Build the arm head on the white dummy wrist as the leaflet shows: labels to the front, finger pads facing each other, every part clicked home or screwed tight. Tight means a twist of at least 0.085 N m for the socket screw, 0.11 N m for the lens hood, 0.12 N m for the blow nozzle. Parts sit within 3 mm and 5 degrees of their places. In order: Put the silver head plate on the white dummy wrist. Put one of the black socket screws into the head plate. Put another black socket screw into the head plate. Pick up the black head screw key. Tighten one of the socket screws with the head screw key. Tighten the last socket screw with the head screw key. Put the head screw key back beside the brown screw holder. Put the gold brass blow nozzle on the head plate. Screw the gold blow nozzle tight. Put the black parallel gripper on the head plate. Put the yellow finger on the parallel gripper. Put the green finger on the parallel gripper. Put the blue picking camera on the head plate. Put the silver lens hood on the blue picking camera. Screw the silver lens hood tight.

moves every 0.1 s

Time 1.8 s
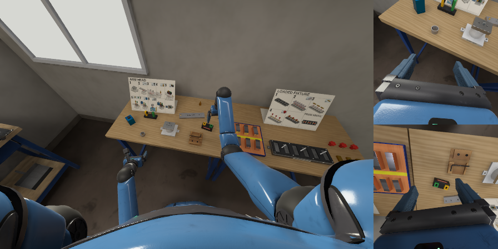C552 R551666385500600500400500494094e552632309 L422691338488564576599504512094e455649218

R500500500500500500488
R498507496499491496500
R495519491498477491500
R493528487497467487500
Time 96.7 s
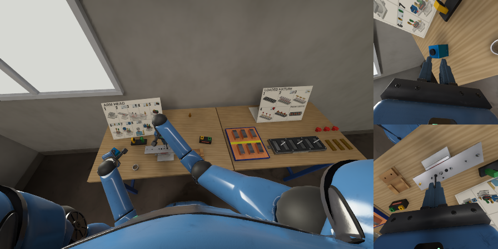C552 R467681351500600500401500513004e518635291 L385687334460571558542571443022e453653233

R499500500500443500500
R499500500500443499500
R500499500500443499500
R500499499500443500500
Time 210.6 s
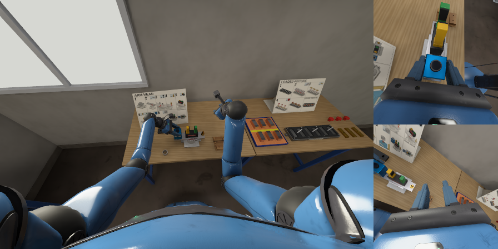C552 R546627376496571571568450554035e552647283 L488687377571570505506501400051e446637295

L501496499
hold
hold
L501497499499500500512
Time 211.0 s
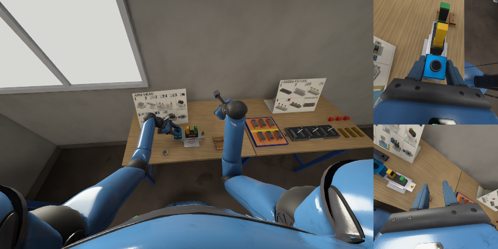C552 R546627376496571571568450554035e552647283 L488687377571570505506501400051e446637294

hold
hold
hold
hold
hold
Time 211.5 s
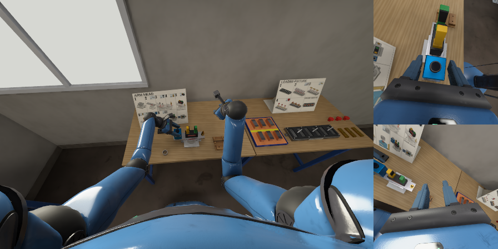C552 R546627376496571571568450554035e552647284 L488686377571570505506500400063e446637295

L499499500
L499493500
L499487500
L500482499
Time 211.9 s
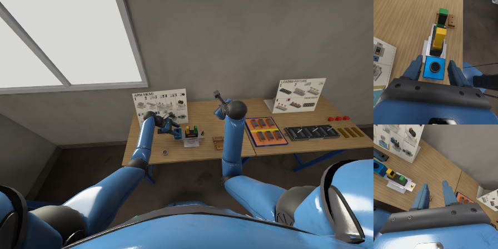C552 R546627376496571571568450554035e552647283 L488683377571570505507500400063e446637294

L500479498500500501500
L497478491500500503500
L492479482499499505500
L485485470498498509500
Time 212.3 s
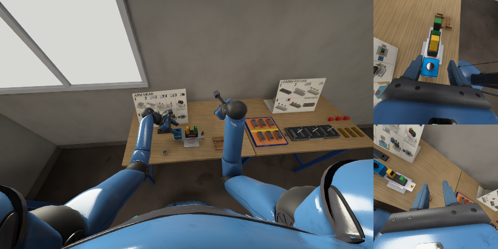C552 R546627376496571571568450554035e552647283 L487675375568573505507500400063e446640291

L479492460498497513500
L477496455497497515500
L476500455497497516500
L475512460496496518500
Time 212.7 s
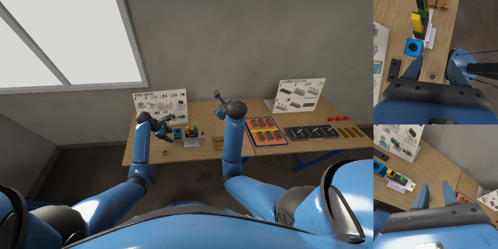C552 R546627376496571571568450554035e552647284 L476671355550586506513499401063e446647277

L475525467496496520500
L479537481496497519500
L483545495497497516500
L487549504497497514500
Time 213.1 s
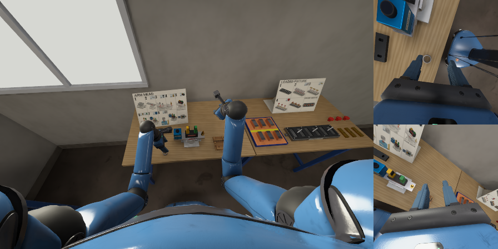C552 R546627377496571571568450554035e552647284 L468683347528596503518498402063e448650268

L489549508498497513500
L490547510498498512500
L491543509498498511500
L493533506499498509500
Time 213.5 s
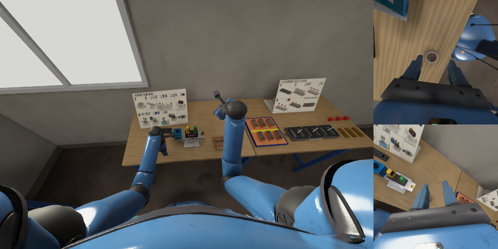C552 R546627376496571571568450554035e552647283 L463707350507600500523498403063e449649271

L495523505500499507500
L497513503
L498507501501499502500
L499503501
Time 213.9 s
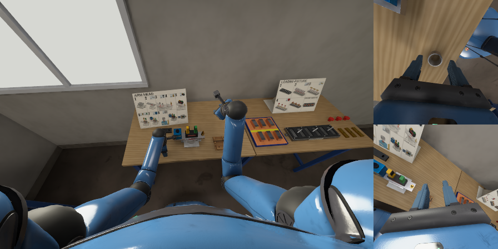C552 R546627376496571571568450554035e552647283 L461714352500600500524500403063e450648273

L500502500500500500500
hold
hold
hold
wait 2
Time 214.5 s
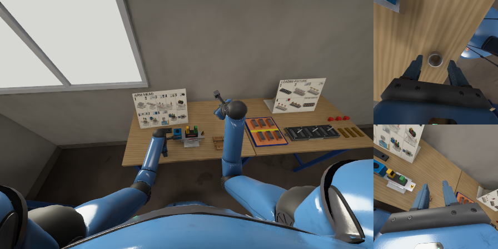C552 R546627376496571571568450554035e552647283 L461715352500600500524500403063e450648273

L500506500
L500513501
L500514501
L500512500
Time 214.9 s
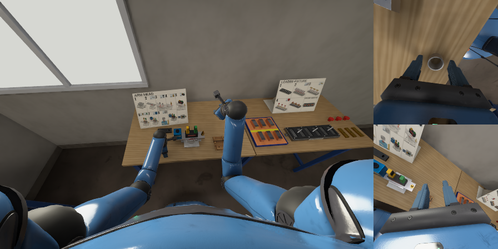C552 R546627376496571571568450554035e552647283 L461719352500600500524500403063e450648274

L500507500
hold
hold
L500500499500500500460
hold
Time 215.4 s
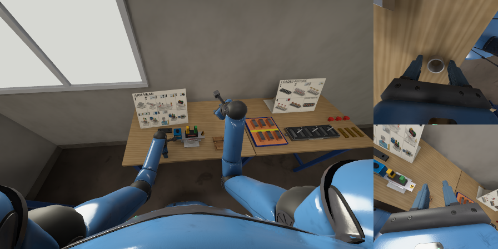C552 R546627376496571571568450554035e552647284 L461721352500600500524500403063e450648274

hold
hold
hold
hold
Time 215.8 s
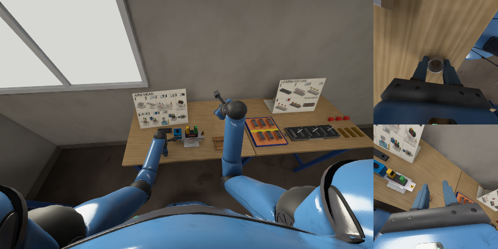C552 R546627376496571571568450554035e552647283 L461721352500600500524500403037e450648274

hold
hold
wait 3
L500494500
L500488500
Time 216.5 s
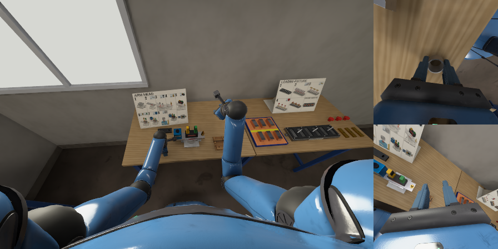C552 R546627376496571571568450554035e552647283 L461720352500600500524500403036e450648274

L500477500502500500500
L500466501504500500500
L500457502507500499500
L500452502509500499500
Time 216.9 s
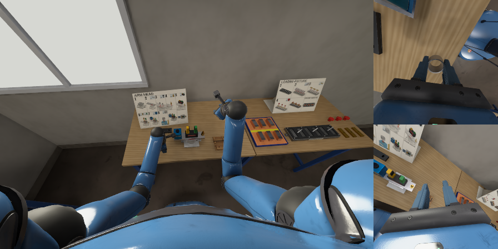C552 R546627376496571571568450554035e552647283 L461703353501600508524508403036e450649270

L501449503510500499500
L502450504510500499500
L507452510511499499500
L513456516510496498500
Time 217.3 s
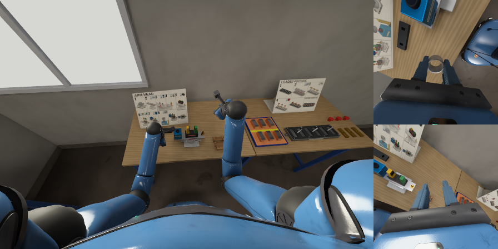C552 R546627377496571571568450554035e552647284 L462684355502597522525521406036e450650266

L520467522501482498500
L526479527491467497500
L532490532487463496500
L534497533487464496500
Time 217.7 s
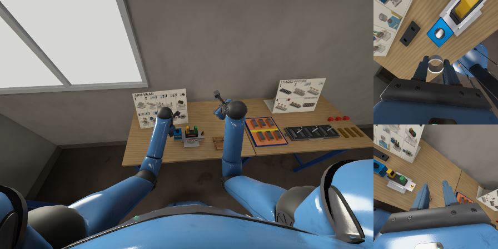C552 R546627376496571571568450554035e552647283 L475674368498599512566510426036e456643284

L533500531489466496500
L529503527491470497500
L518508516494482498500
L506511505
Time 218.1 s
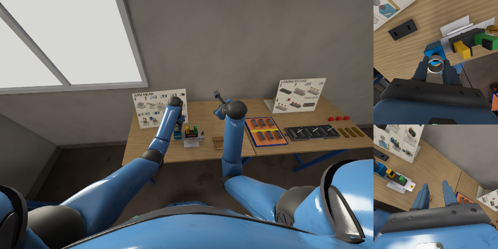C552 R546627376496571571568450554035e551647283 L485676377499600499588501453036e463629302

L500510500
L499506499501500499500
L500503500
L500502500
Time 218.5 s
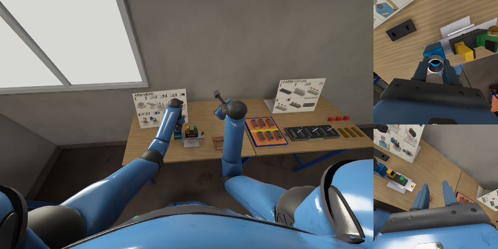C552 R546627376496571571568450554035e552647284 L485679378500600500588500453036e463630302

hold
hold
hold
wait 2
L500501500
